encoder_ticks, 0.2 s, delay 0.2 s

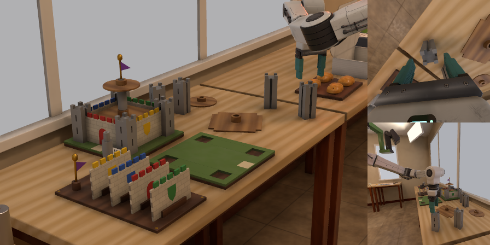R joints -53 65 87 90 -65 -93 -21, 812 26 162, 0 0 -100, 26 97 0, 74. Torso joints 559. Base. Camera -655 1533 771, 78 -52 -35, -56 -83 -2
1451,2788,3035,3072,1307,989,1807,74,559,0,0,2048

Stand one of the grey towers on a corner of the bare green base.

1455,2775,3042,3051,1321,1005,1819,74,559,0,0,2048
